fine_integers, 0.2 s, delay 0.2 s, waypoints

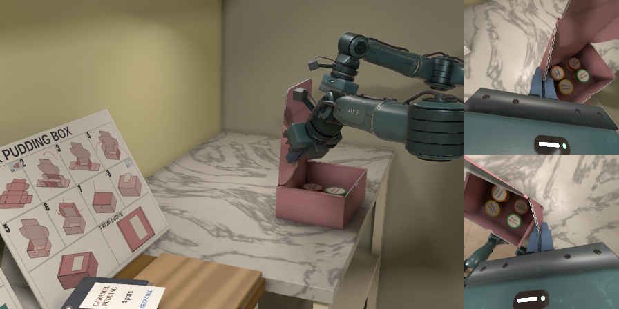R 577 -152 184, 23 18 -96, 67 -74 3, 2. L 581 122 165, 56 -47 -68, -66 -75 -2, 2. Base. Camera 223 1343 549, 37 -88 -29, -92 -39 1
57661,-15180,18381,-28201,-11010,-4398,232,58124,12220,16478,24834,-9489,10956,229,0,0,0

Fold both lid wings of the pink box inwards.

56611,-14088,18113,-29696,-7130,-4983,400,57075,11138,15989,26487,-6253,12078,397,-60,-49,0
